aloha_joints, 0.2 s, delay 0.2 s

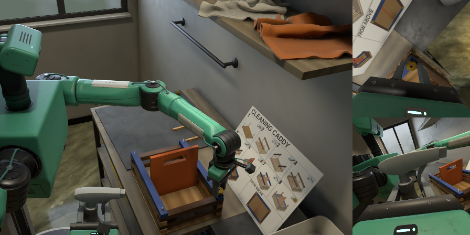R joints 72 106 -77 127 3 76 -87, 311 -321 313, -12 99 -1, 98 12 -17, 51. L joints 92 -5 -90 51 -88 91 -166, 691 -105 129, -1 1 -100, -67 -74 0, 37. Torso joints 564. Base. Camera 462 -944 1018, 7 82 -57, 100 -7 3
[1.599, -0.094, -1.576, 0.886, -1.544, 1.588, -2.893, 0.34, 1.257, 1.858, -1.342, 2.220, 0.044, 1.320, -1.518, 0.46, 0.564, 0.000, 0.000, 0.000]

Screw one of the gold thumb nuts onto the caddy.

[1.604, -0.098, -1.581, 0.875, -1.538, 1.592, -2.186, 0.34, 1.257, 1.859, -1.340, 2.220, 0.045, 1.319, -1.513, 0.42, 0.564, 0.000, 0.000, 0.000]
